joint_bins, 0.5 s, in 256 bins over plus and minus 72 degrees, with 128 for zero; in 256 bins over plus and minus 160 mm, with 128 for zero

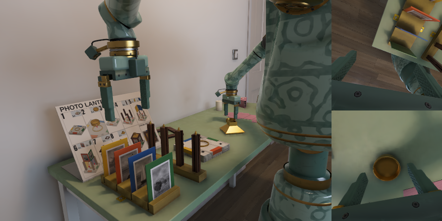R joints 70 61 -115 61 118 -52 -46, 405 -536 43, 1 1 -100, 83 -56 0, 76. L joints 105 79 -112 121 117 -96 70, 357 377 282, 0 -1 -100, 0 -100 1, 110. Torso joints 449. Base. Camera 1 753 394, 54 -81 -23, -83 -55 -5

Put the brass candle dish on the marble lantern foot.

120 122 131 118 132 131 121 176 128 128 128 128 128 128 128 255 128 128 128 128
